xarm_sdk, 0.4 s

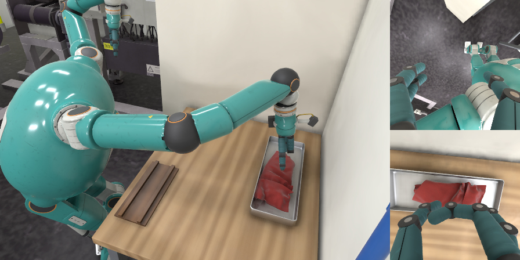R 644 -397 1007, 16 -13 -98, -46 -89 4, 31, tips 0 -34 145, 12 -22 97, -12 50 147. L 197 328 1101, -10 -1 -99, -1 -100 1, 106, tips 0 62 145, 12 -61 146, -12 -61 146. Base. Camera 209 -950 1583, 21 77 -60, 97 -26 1
right.set_servo_cartesian([644.2, -397.1, 1006.7, 177.7, -11.5, -26.9])
right.set_gripper_position(208)
right.move_thumb(0.0, -33.5, 145.3)
right.move_index(11.5, -21.6, 97.5)
right.move_middle(-11.5, 50.5, 146.8)
left.set_servo_cartesian([197.1, 327.7, 1101.1, 179.4, 5.8, -0.5])
left.set_gripper_position(718)
left.move_thumb(0.0, 62.2, 145.3)
left.move_index(11.5, -61.5, 146.1)
left.move_middle(-11.5, -61.3, 146.3)
base.move(0.0, 0.0, 0.0)

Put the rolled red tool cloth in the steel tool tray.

right.set_servo_cartesian([646.6, -399.2, 992.3, 177.7, -11.4, -27.1])
right.set_gripper_position(209)
right.move_thumb(0.0, -33.5, 145.0)
right.move_index(11.5, -21.5, 97.5)
right.move_middle(-11.5, 50.6, 146.6)
left.set_servo_cartesian([197.1, 327.5, 1101.0, 179.4, 5.7, -0.5])
left.set_gripper_position(721)
left.move_thumb(0.0, 62.9, 145.1)
left.move_index(11.5, -60.9, 146.5)
left.move_middle(-11.5, -61.3, 146.2)
